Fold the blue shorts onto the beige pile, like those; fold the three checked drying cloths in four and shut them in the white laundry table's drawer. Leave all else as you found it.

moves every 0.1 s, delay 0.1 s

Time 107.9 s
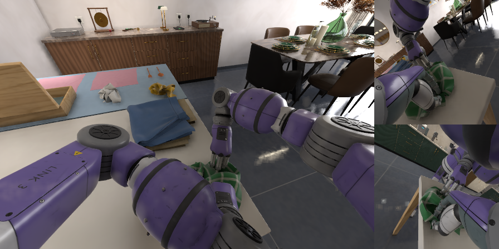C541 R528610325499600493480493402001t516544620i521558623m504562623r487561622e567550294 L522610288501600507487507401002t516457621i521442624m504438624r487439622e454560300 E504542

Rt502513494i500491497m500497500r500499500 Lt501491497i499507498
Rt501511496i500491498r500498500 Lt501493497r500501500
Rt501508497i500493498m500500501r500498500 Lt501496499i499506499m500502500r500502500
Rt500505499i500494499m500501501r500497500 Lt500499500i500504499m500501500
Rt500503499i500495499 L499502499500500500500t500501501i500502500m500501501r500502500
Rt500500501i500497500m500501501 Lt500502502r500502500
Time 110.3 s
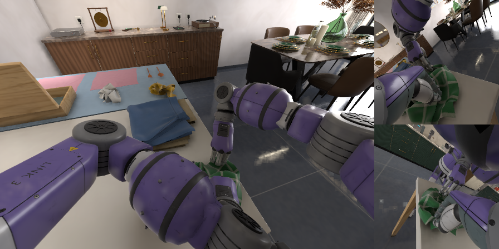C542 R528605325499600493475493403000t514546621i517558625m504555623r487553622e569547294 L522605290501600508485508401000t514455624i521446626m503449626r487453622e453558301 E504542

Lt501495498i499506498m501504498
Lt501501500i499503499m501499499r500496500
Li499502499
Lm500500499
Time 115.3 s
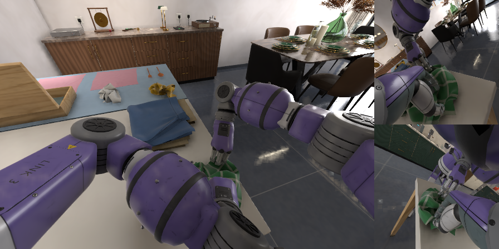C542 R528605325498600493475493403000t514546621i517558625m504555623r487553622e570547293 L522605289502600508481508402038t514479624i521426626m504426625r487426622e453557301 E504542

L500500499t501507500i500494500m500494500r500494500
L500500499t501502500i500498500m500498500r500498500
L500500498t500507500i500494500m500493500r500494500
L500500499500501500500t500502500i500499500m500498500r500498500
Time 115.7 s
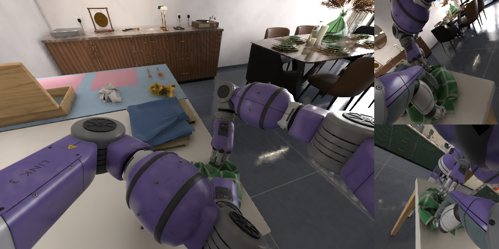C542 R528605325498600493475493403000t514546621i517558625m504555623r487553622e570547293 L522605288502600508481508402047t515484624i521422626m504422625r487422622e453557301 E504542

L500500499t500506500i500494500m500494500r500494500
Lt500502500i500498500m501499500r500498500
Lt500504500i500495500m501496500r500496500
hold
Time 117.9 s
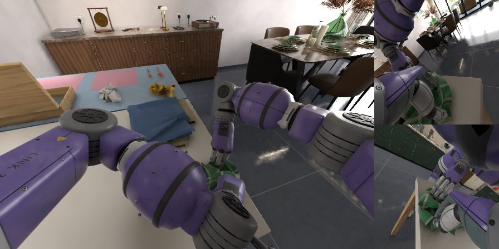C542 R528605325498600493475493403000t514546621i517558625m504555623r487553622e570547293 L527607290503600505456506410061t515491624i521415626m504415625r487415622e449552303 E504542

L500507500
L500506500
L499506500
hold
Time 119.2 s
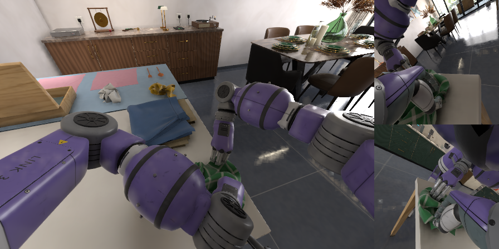C542 R528605325498600493475493403000t514546621i517558625m504555623r487553622e570547293 L527610290503600505455506411012t517457617i520433623m504427623r487421622e449554302 E504542

R500499500 Lt500501502i500504499m500507500r500510500
Lt499508504i500501500m500501501r500505500
Lt498516506i500497501m500497502r500501500
Lt498521506i501493502m500495502r500498500
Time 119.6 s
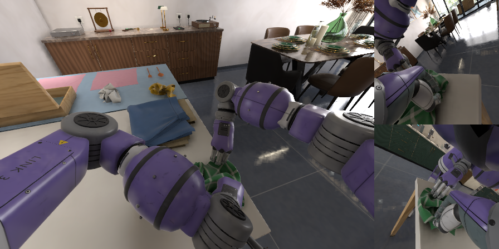C542 R528605325498600493475493403000t514546621i517558625m504555623r487553622e570547294 L527610290503600506455506411005t517456619i520437623m504435623r487431622e449554302 E504542

Lt499515505i501495503m500498503r500501500
L500501500500500500500t499513504
Lt500507503m500501501r500504500
Lt500501501i500503499m500502499r500505500
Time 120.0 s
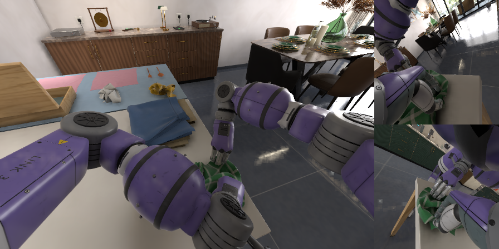C542 R528605325498600493475493403000t514546621i517558625m504555623r487553622e570547294 L528609290503600506456507411020t515468623i521432626m504432626r487432622e449554302 E504542

Lt501489497i499509497m500505498r500506500
Lt503479492i499515495m500508497
Lt503474489i499516495m500509497
Lt502482492
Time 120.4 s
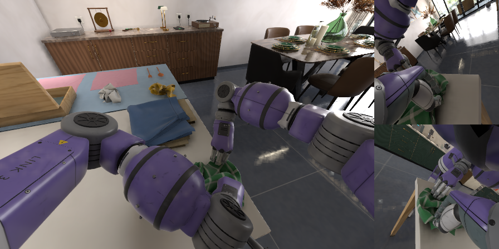C541 R528605325498600493475493403000t514546621i517558625m504555623r487553622e570547294 L527610290503600506455506411002t516457620i521441623m504438623r487438622e449554302 E504542

Lt502487494i500509498r500502500
L500501500t501490496i500507498m500503500
Lt501493498i500506499m500502500r500503500
Lt500497500i500504500
Lt500500501i500502500m500500501r500502500
Lt500501501r500502500
L500502500500500500500t500502501i500501500r500502500
Lt500503501i500500501
Lt500504502i500499501
Lt500503501
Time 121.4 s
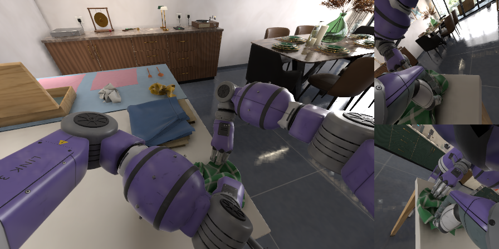C541 R528605325498600493475493403000t514546621i517558625m504555623r487553622e570547294 L528610290503600506455507411003t516458622i521441625m504440624r487443622e449554302 E504542

Li500499500r500501500
L500503500499500501500t500501500i500501499m500501500
L500502500498500501500t501494498i500505498m500503499
L500502500498500501500t502485494i499510497m500505498
L500502500498500501500t504474487i499516494m500508497
Lt504472485i499518493m500509497
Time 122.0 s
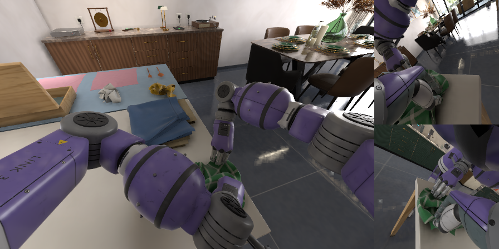C542 R528605325498600493475493403000t514546621i517558625m504555623r487553622e570547294 L528610290503600505455505411001t516458622i521442624m504441624r487444622e449554302 E504542

L499502500499500501500m501509496r500501500
Lt504472484i499518492
L500501500t504471484i499519492m501510496r500502500
hold
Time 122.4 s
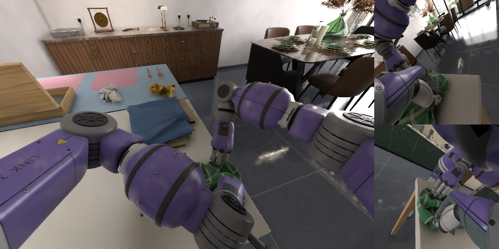C541 R528605325498600493475493403000t514546621i517558625m504555623r487553622e570547294 L528610290502600503455504411000t515457622i520442624m505442624r487445622e449554302 E504542

L500500500
L499500500
L499497501
L500494503
L500491503
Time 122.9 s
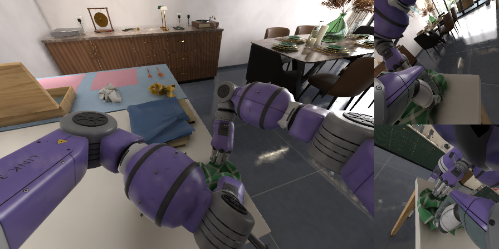C542 R528605325498600493475493403000t514546621i517558625m504555623r487553622e570547293 L527609290502600503455503411000t514457622i517442624m504443624r487446622e449553302 E504542

L500491503501500500500e499491503
L500491503
L500491503
L500492503500500499500
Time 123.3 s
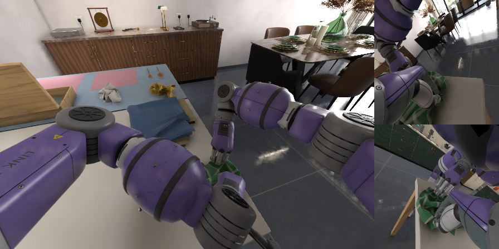C541 R528605325498600493475493403000t514546621i517558625m504555623r487553622e569547294 L527605292502600504455504411000t514457622i517442624m504443624r487446622e449550303 E504542

L500492503
L500495502501500500500
hold
hold
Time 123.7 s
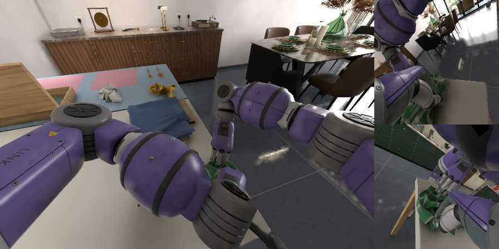C542 R528605325498600493475493403000t514546621i517558625m504555623r487553622e570547294 L527603292502600504455505411000t514457622i517442624m504443624r487446622e448549303 E504542

hold
R500497500500502500500 L499497501500501500500
R501493500500505500500 L497493503
R502488501499508500500 L495489504501502499500
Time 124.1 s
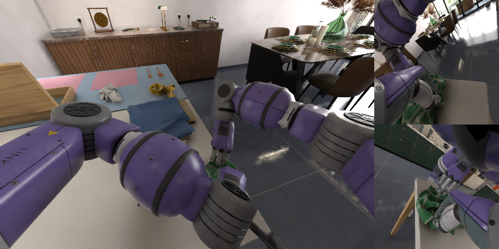C542 R528604325498600493473493404000t514546621i517558625m504555623r487553622e570547293 L527602293502600505455505411000t514457622i517442624m504443624r487446622e448549303 E504542

R503485501499511500500 L494487505502503499500
R503481501499514500500 L492484506502503499500
R504479501499515501500 L491481507502504499500e485484501
R504478501498516501500 L490480508503504498500e481482501
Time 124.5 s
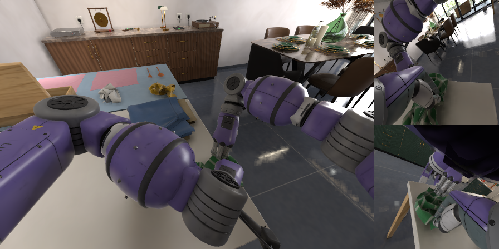C542 R529597325496600493457492410000t514546621i517558625m504555623r487553622e574545292 L524596295504600507451508413000t514457622i517442625m504443624r487446622e444545304 E504542

R504478501498516501500 L490480508503504498500
R503478501498516501500 L489480508502504498500
R503479500498516501500 L489481508502505499500
R502479500498517502500e519492490 L488481508503505498500
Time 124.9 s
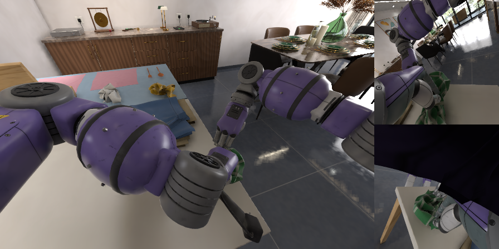C542 R531588326493599491438489422000t514546621i517558625m504555623r487553622e581542290 L520588299507599511447513416000t514457622i517442625m504443624r487446622e435539304 E504542

R502479500499517502500e519491490 L488481508503505498500
R502480500499516502500e518492490 L487481508503505498500
R501481500498516502500 L487482508502505498500
R501482499498516503500 L485482508502505498500
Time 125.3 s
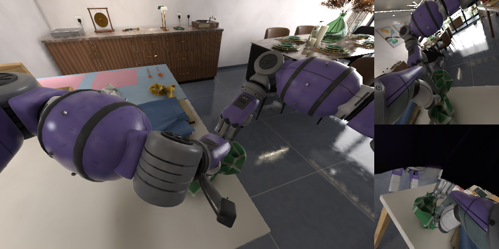C541 R531580326489599492422486439000t514546621i517558625m504555623r487553622e589539286 L515580302511598514441518421000t514457622i517442625m504443624r487446622e425533302 E504542

R501481499498516503500 L484481508503505498500
R502482498498516503500 L483482507504505498500e471488485
R501482498498516504500 L483483508503505498500e470489484
R501483498499516504500 L483484508503505498500t505471484e470489482
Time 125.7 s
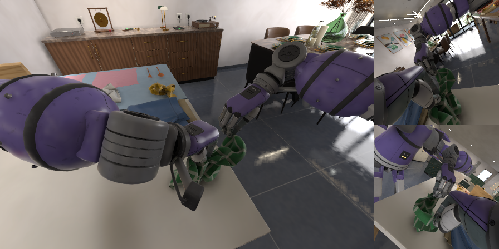C541 R532572325483598492411482459000t514546621i517558625m504555623r487553622e596538281 L509573305515597518436523427000t514457622i517442625m504443624r487446622e413529297 E504542

R501484498499516504500 L482483509503506498500e470492479
R502481499499516504500 L482482509503506498500
R502485498499516504500 L481485508503505498500
R502484498499516505500 L481483508504505498500
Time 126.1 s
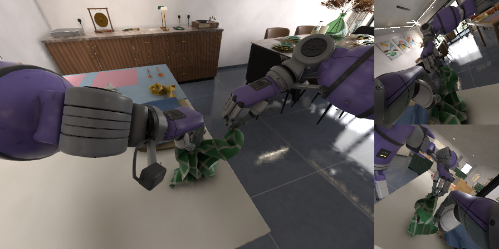C541 R532565325477597495405476481000t515546621i517559625m504555623r487553622e603536275 L501566309519596520431528433000t514456622i517442625m504443625r487446622e401526288 E504542

R501484497500515505500 L482483506504505498500
R501484497500515505500 L483483506503505498500
R501483497500516504500 L484483508503505497500
R501483498500516504500e513491482 L486483508503504497500t505471484
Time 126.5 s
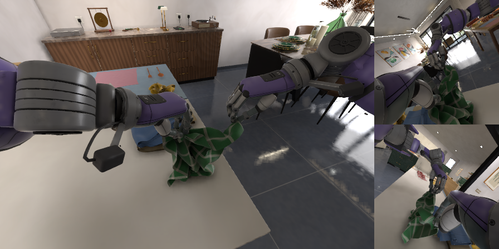C542 R532558324470595501405470503000t515546621i517559625m504555623r487553622e609535267 L494558312524594524427534440000t515456622i517442625m504443625r487446622e391524278 E504542

R501483498501515504500 L487483508503504498500
R501483497501516505500 L487482508503504498500i503520491
R501482497501516505500 L488483508503504498500r500501500
R500482497502515504500 L489483507503504498500i501521491m500510495
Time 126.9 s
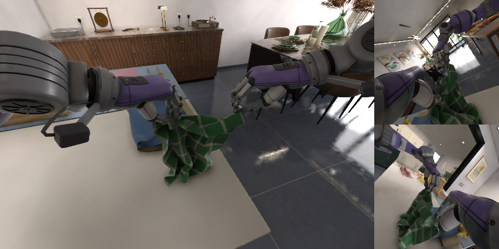C542 R532551323465593509410464524000t515546621i516559625m504554623r487553622e614531259 L489551315528592527425539446000t517456622i521442625m504442625r487446622e385523271 E504542

R499482497503516503500 L490482508503504498500m500510495
R499483496503516503500 L490483507503504498500t502471484e495495489
R498483496503516503500 L491483507504504498500
R498483496504516503500 L491482507504503498500m501509496
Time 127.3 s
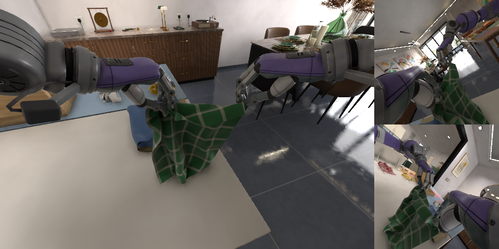C542 R532543322465591521419459543000t515546621i516559625m504554623r487553622e618529252 L485543318533590529423543453000t518455622i525442625m504444624r487447622e382522266 E504542

R497483496504515502500 L491483507503503499500m501510496r500501500
R497482496504516502500 L492483507503503499500
R496483496504515502500 L493483507503503498500
R497485496504514501500 L494485506503502498500t502471483i495522490
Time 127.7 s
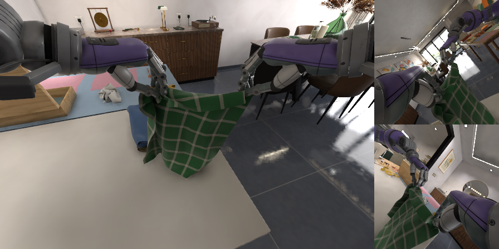C542 R531536321468589534432454557000t515546621i516559625m504554623r487553622e619525248 L482536321536588532422547458000t518455622i525442625m504445625r487448622e381521263 E504542

R497486497504512501500 L495486505502502499500
R498489498503509501500e499493500 L496490504502502499500
R499493498502507501500e499492499 L497493503i500523490
R499496499e500496500 L499497502
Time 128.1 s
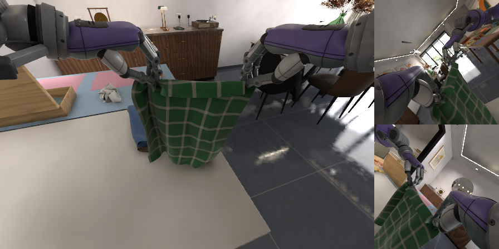C542 R530531320473586543442450564000t515546621i516559625m504554623r487553622e619522247 L480531323539586534422550462000t515454622i518441625m503445625r487448622e380521262 E504542

hold
hold
hold
hold
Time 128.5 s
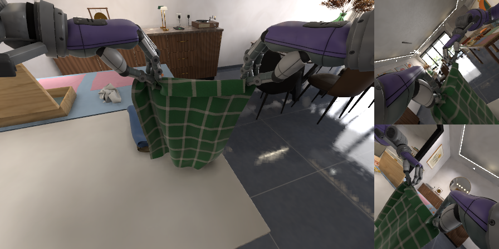C542 R530530320474586544443450565000t515546621i516559625m504554623r487553622e619522247 L480531324539586534422550462000t517455622i521441626m504445625r487448622e380521262 E504542

hold
hold
hold
hold
